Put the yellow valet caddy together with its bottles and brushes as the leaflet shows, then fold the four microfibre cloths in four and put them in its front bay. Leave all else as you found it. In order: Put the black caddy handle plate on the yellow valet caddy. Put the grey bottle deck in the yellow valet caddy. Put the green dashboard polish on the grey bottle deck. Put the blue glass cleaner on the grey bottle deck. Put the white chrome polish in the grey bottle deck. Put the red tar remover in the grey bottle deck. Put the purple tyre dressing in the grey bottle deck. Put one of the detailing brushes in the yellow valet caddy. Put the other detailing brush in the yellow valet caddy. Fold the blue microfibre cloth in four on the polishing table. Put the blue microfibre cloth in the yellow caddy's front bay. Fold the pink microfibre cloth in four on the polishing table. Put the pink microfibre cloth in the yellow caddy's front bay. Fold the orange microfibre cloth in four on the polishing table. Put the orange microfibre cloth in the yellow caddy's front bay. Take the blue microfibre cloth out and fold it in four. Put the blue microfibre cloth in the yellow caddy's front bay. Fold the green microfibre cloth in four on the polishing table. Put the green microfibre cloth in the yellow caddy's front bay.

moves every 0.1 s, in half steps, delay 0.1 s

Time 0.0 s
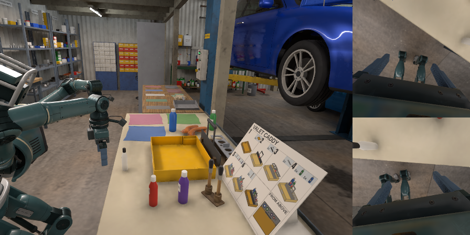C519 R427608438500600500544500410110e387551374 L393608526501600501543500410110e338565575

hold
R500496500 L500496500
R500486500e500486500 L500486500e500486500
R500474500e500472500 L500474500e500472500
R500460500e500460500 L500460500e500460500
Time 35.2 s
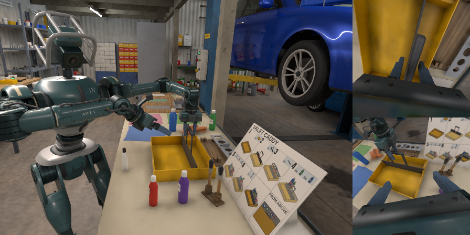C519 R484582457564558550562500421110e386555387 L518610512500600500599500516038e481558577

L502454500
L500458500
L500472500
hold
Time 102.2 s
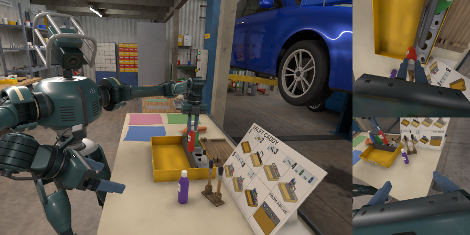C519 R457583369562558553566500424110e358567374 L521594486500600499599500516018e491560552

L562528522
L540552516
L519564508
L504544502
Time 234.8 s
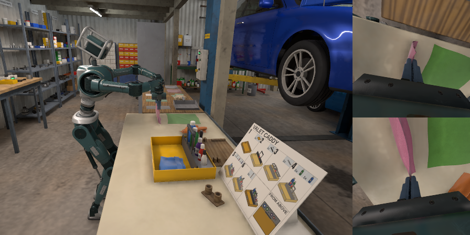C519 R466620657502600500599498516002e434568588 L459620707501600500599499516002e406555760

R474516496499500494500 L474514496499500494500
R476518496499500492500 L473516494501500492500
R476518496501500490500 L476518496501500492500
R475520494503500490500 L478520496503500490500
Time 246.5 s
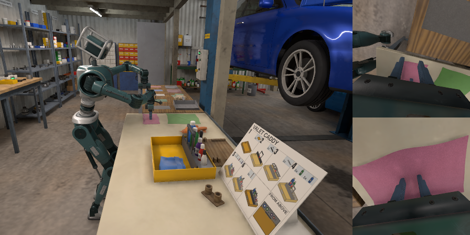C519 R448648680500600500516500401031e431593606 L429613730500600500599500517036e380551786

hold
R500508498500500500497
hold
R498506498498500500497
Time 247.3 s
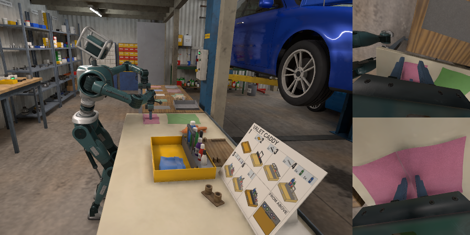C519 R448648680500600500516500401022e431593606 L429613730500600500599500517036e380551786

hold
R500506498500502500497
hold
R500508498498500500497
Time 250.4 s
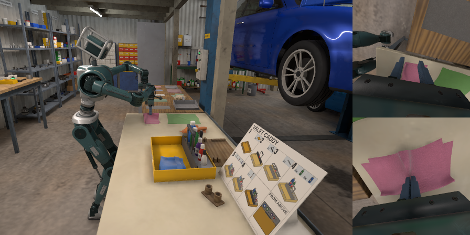C519 R448638680499600500515500401002e433589606 L429613730500600500599500517036e380551786

hold
R500500500
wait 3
R500506500
R500510500
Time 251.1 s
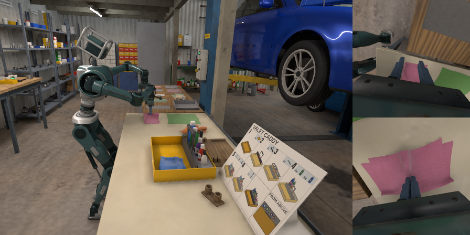C519 R448638680499600500515500401002e433589606 L429613730500600500599500517036e380551786

R500514500500498500500
R500512500
R500514500
R500514500
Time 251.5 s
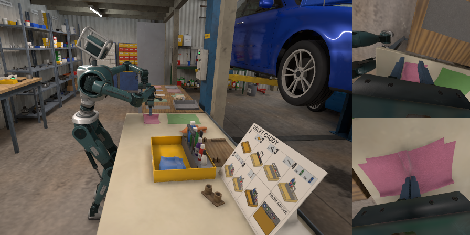C519 R448640680499600500516500401002e432590606 L429613730500600500599500517036e380551786

R500514500500500498500
R500512500
hold
hold
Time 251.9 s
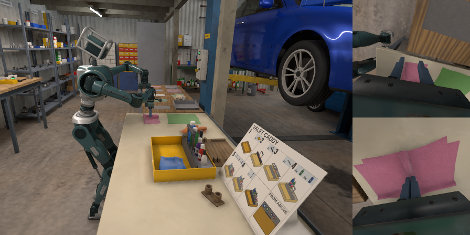C519 R448643680500600500516500401002e432591606 L429613730500600500599500517036e380551786

hold
hold
R500500500500500500540
R500500500500500500540
R500500500500500500540
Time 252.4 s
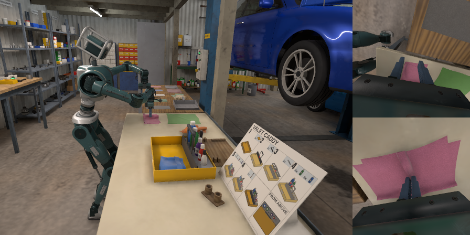C519 R448643680500600500516500401008e432591606 L429613730500600500599500517036e380551786

R500500500500500500540
R500500500500500500540
R500500500500500500535
hold
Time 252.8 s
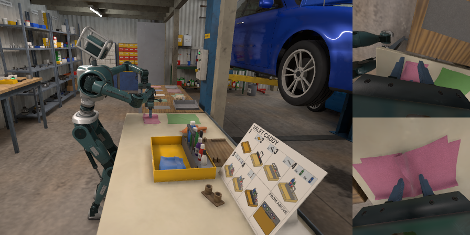C519 R448643680500600500516500401044e432591606 L429613730500600500599500517036e380551786

hold
hold
hold
hold
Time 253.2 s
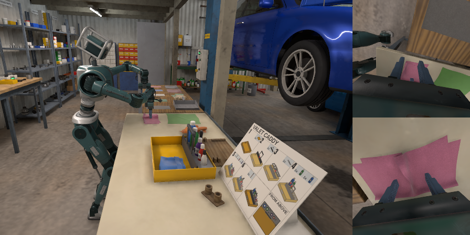C519 R448643680500600500516500401070e432591606 L429613730500600500599500517036e380551786

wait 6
R502488498 L508504495500514500500
R504478498 L517510490500528500500
R504472498 L523512488500534500500
R502472498 L523512488500534500500
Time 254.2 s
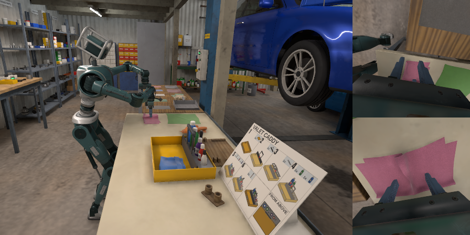C519 R448640679500600500516500401070e432590606 L432615728500600500600500504036e382551785

R504472498 L523512488500536500500e521500486
R504474498 L521512490500534500500e519498486
R502484498 L514508495500520500500
R500494500
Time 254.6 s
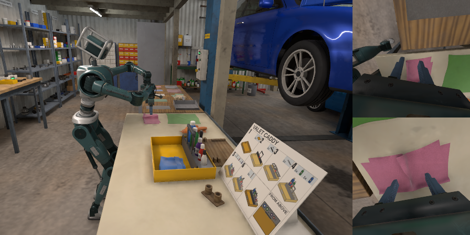C519 R449635679500600500516500401070e433588606 L436617726500600500598500480036e387552782

hold
hold
R507500491500500502460 L509504491500514500464
R514500483500500502460 L519510484500526500500
R518502478500500500460 L524514480500532500500
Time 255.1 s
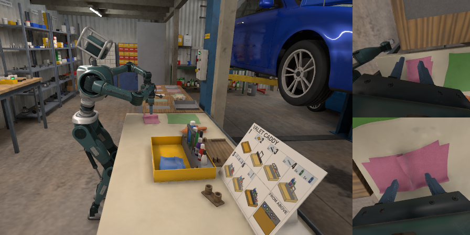C519 R449634678500600500517500401067e433587605 L437617726500600500597500476035e388552781

R518502480500500500460 L522514482498532500500
R518500480500500500460 L522514482498534498500
R518500480500500500460 L523514484500532498500
R516500478e500492480 L522514482500532500500
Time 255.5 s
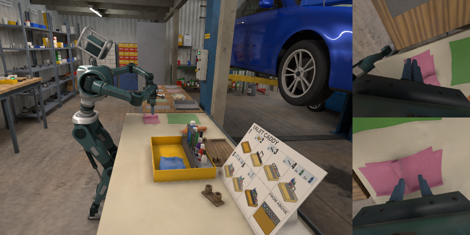C519 R453635674499600500516500401031e433587602 L442620722500600500589500454000e393554777

R516500478 L522514482500532500500
R516500478 L522514480500532500500
R518500480 L522514480500532498500
R518502480 L522518482498532498500
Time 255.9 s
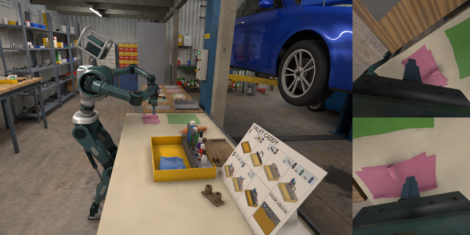C519 R456635670500600500517500401000e433586599 L446623718500600500576500435000e397556773

R518504482 L522524480498532500500
R518508482 L524526480500532500500
R521510484 L524526478500532500500
R521512486 L524524480500532500500
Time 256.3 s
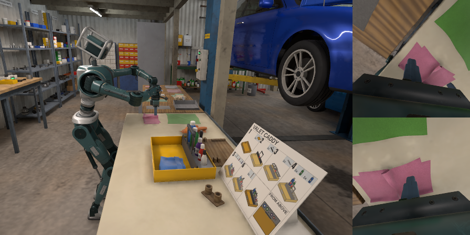C519 R460636666500600500517500401000e433586596 L451628714500600500558500419000e402559768

R519512488 L524524480500532498500
R515516489 L524524480500532498500
R513518489 L522528480500532500500e519510470
R507522493 L518542482500524500500
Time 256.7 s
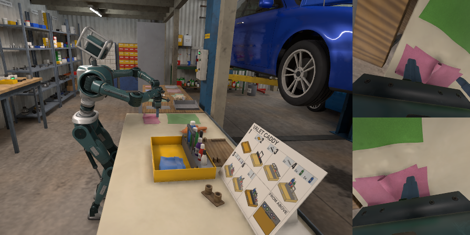C519 R464638663500600500517500401000e432587595 L456633709500600500538500407000e406562763

R504524498 L515554485500514498500
R502516500 L507540491500506500500
hold
hold
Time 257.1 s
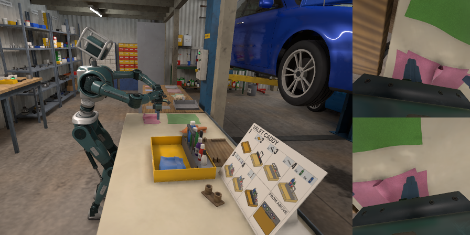C519 R465643662499600500516500401000e432589595 L459642706500600500526500403000e409566758

hold
L500500502
hold
hold
hold
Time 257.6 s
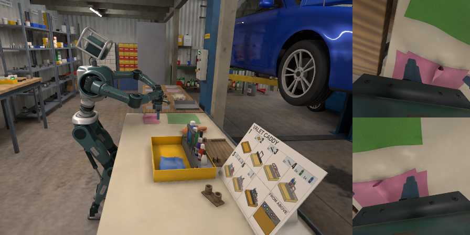C519 R465643662500600500517500401000e432589595 L459642706500600500526500403000e409566758

R500506500e498496496 L500506500
R500512500 L500514500
R500516500502502500500 L500518498
R498516502 L498518498
R500514500 L500514500
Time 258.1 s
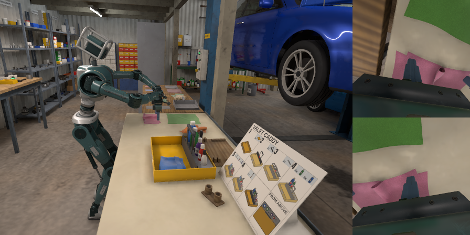C519 R465645662500600500516500401000e432589595 L459644706500600500526500403000e409567757

R500514500 L500514500
L500510500
hold
R500500500
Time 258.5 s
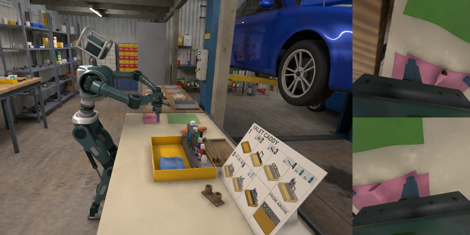C519 R465647662500600501516501401000e431590595 L459647706500600500526500403000e409569757

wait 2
L500502500
R500502500
L500504500
R500504500
L500504500
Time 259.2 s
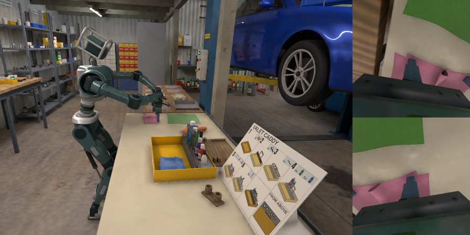C519 R465647662500600501516501401000e431590595 L459647706500600500526500403000e409569757

hold
R500502500
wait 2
R500502498 L498504502
R499502494 L497502506
R499502490 L497502508
R499502488 L495504511
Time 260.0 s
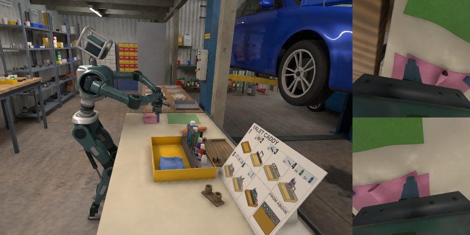C519 R465648662500600501516501401000e431591594 L459647706500600500526500403000e409569757

R499502488 L495504511
R499504490 L495502513
R499504490 L495502513
R499502488 L495504511
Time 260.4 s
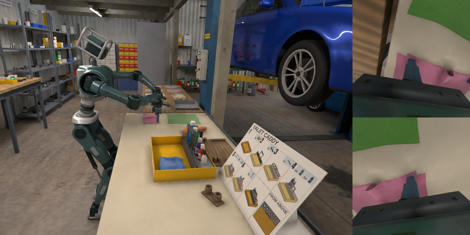C519 R465648660500600501516501401000e430591592 L458647708500600500526500403000e408569759

R501502486 L497504510
R501504488 L497502510
R499504490 L495502513
R499502490 L495504511
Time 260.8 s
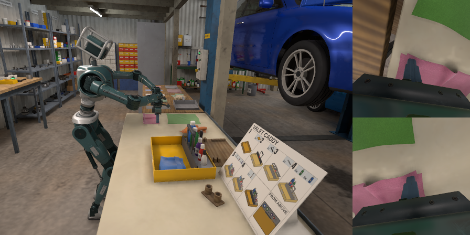C519 R465648657500600501516501401000e430591590 L457647710500600500526500403000e407569760

R499502488 L495502511
R499504488 L495502511
R499504492 L497504510
R500502496
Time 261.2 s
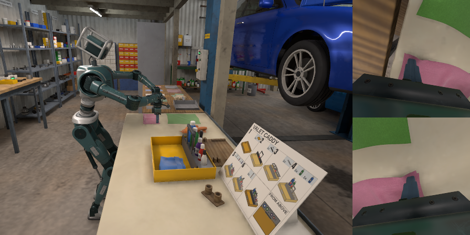C519 R464648655500600501516501401000e430591588 L456647712500600500526500403000e406568762

L500502502
hold
hold
R500492498 L500492502
R500482498 L500482502
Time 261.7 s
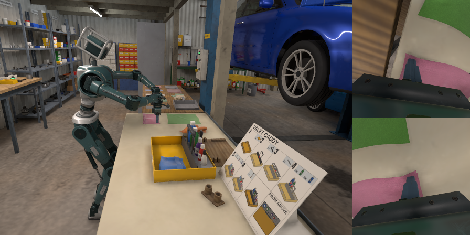C519 R464648655500600501516501401000e429591588 L456647713500600500526500403000e406568763

R500474500 L500474500
R500474502 L500474498
R500482502 L500482500
hold
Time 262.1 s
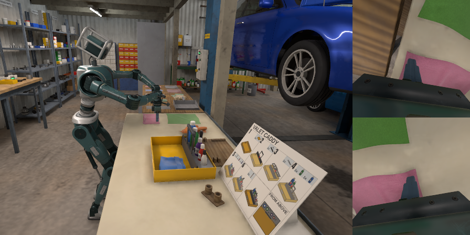C519 R464643654500600501516501401000e430589587 L456643713500600500526500403000e405566763

hold
hold
R491488515500500500540 L493488511500500498536
R483476528498500500540 L486474523
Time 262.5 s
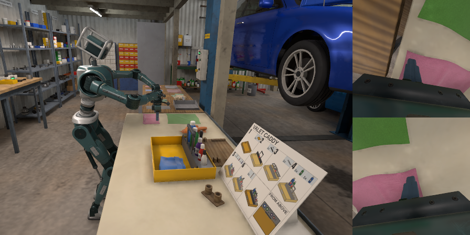C519 R464642655500600501516501401000e430589587 L456642713500600500526500403000e405566764

R477470536498498498540 L481466532
R477472536500500498540 L481468530
R477476538500500500540 L483468530
R476482538500500500540 L483468528
